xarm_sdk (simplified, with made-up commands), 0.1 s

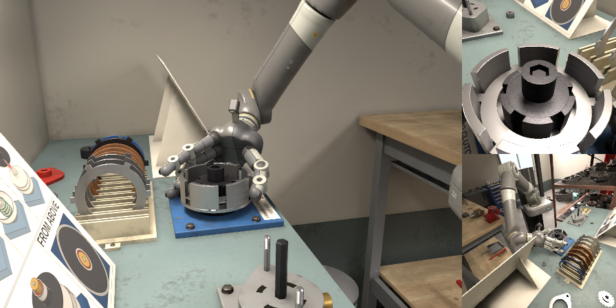R 569 -72 54, 16 91 -37, 99 -17 1, 126, tips 0 -78 176, 30 95 176, 0 72 178, -30 97 176. Base. Camera 424 640 332, 16 -95 -29, -99 -16 -2
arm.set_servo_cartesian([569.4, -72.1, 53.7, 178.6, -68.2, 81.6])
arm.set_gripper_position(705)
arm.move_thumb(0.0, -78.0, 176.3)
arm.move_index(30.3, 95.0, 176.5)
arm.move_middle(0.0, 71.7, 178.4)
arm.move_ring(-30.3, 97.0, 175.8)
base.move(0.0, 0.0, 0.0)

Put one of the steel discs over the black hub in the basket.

arm.set_servo_cartesian([569.5, -72.2, 56.6, 178.6, -68.2, 81.6])
arm.set_gripper_position(726)
arm.move_thumb(0.0, -80.5, 176.3)
arm.move_index(30.3, 94.9, 176.6)
arm.move_middle(0.0, 74.4, 178.5)
arm.move_ring(-30.3, 96.6, 175.9)
base.move(0.1, 0.0, 0.0)
